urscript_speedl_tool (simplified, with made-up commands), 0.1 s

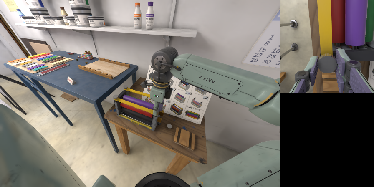R 81 354 305, 0 100 0, 48 0 88, 28. Base. Head 32 39. Camera 1356, 0 64 77, 100 0 0

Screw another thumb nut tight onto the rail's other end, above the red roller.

speedl(in_tool([-0.003, -0.004, 0.001, -0.01, -0.01, 2.15]), a=5)
rq_move(255)
set_base([0.000, 0.000, 0.00])
set_head([0.00, 0.00])
